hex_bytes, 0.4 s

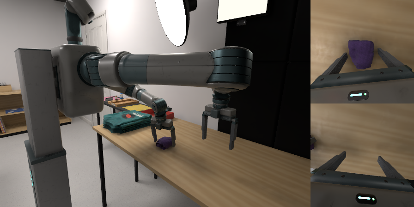R 290 354 761, 0 100 0, 65 0 -76, 128. L 59 482 1022, 14 97 22, 84 0 -55, 122. Base. Camera 512, 0 22 97, 100 0 0

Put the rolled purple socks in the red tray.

80080080080080080000A7FF8018468008008000C3800800800
